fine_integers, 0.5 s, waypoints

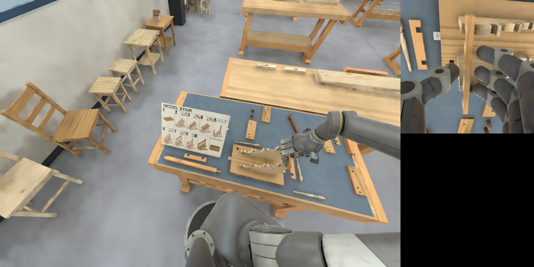R 515 19 205, -4 9 -100, -42 90 10, 20, tips 0 -23 176, 30 21 178, 0 21 178, -30 21 178. Base. Camera -5 200 869, 42 33 -84, 62 -78 0
51528,1920,20483,6733,-30434,-1476,2036,0,-2313,17576,3034,2053,17775,0,2053,17782,-3035,2105,17767,0,0,0

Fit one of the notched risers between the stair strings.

51523,1917,20509,6740,-30439,-1475,493,0,-1403,17573,3034,1297,17777,0,1307,17782,-3034,1362,17769,4,0,-3
